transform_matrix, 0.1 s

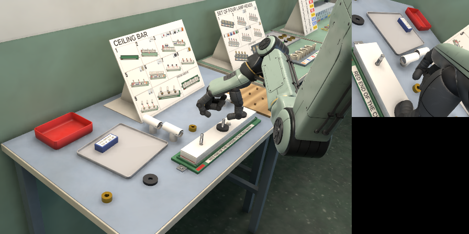R 442 -325 92, 0 0 -100, 88 48 1, 30, tips 22 22 129, 22 90 131, 8 52 90, -13 48 80. Base. Camera 57 527 624, 47 -73 -50, -82 -57 7
matrix: -0.480 0.877 0.004 0.442 0.878 0.480 0.004 -0.325 0.001 0.005 -1.000 0.092; gripper: 0.030; thumb: 0.022 0.022 0.129; index: 0.022 0.090 0.131; middle: 0.008 0.052 0.090; ring: -0.013 0.048 0.080
base: 0.000 0.000 0.000

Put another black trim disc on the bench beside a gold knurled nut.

matrix: -0.625 0.781 0.000 0.438 0.781 0.625 -0.004 -0.350 -0.003 -0.002 -1.000 0.080; index: 0.021 0.091 0.131; middle: 0.008 0.053 0.090
